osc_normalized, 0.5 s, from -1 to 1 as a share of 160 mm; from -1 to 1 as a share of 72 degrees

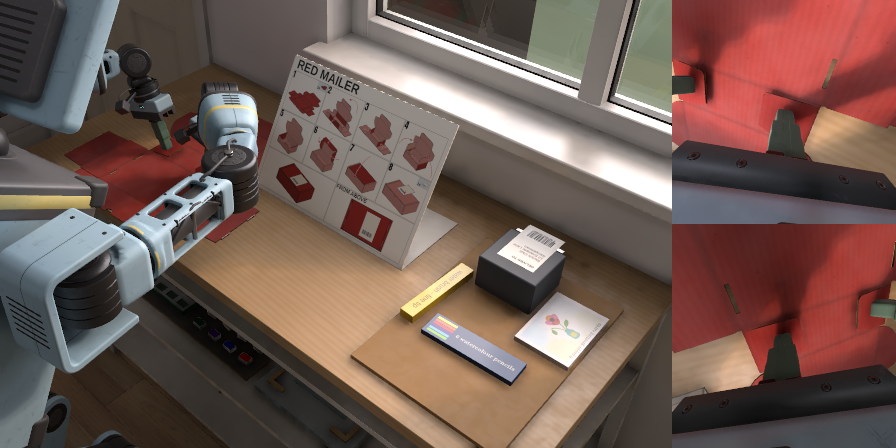R 646 24 21, 4 30 -95, 10 95 30, 0. L 662 172 20, -2 -30 -95, 10 95 -30, 0. Base. Camera -374 -970 1009, 65 41 -64, 54 -84 0

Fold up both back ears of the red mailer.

[-0.128, 0.028, 0.270, -0.091, -0.011, -0.002, 0.69, -0.265, 0.024, 0.365, 0.074, -0.097, -0.314, 1.00, 0.000, 0.000, 0.000]
